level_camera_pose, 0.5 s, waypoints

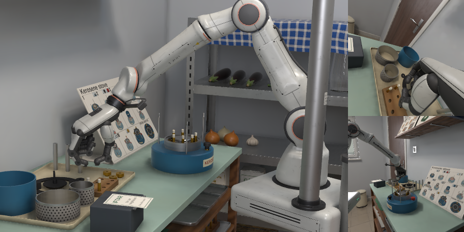R -241 519 1652, -4 100 -3, -89 -5 -45, 6, tips 25 47 154, 25 87 156, 9 62 105, -14 57 94, -30 56 85. Base. Camera 607, 0 21 98, 100 -2 0
R440630663496600497411495455006t500500500i500500500m500500500r500500500l500500500 B500500500

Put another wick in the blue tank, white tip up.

R438635659494600497411494455006m500500499
